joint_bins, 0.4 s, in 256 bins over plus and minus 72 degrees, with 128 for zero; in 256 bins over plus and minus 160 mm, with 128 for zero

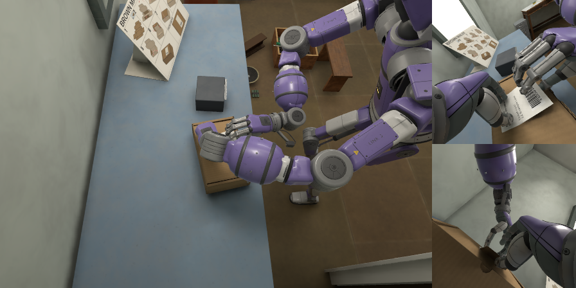R joints 87 -1 -104 87 -37 -79 98, 537 201 112, 82 21 -53, 48 25 84, 29, tips 15 23 125, 21 66 125, 4 66 125, -12 67 121. L joints 100 42 -76 60 111 -68 -57, 606 221 92, -6 -3 -100, -38 92 0, 33, tips 15 -22 124, 21 -71 125, 4 -70 124, -12 -72 122. Torso joints 425. Base. Camera 587 664 948, 0 -46 -89, -100 -8 4

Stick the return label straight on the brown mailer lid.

128 128 128 128 128 128 128 66 128 131 128 128 128 128 128 128 128 128 128 128 128 128 128 128 128 128 128 94 128 128 128 128 128 128 128 127 129 128 128 128 128 128 128 128
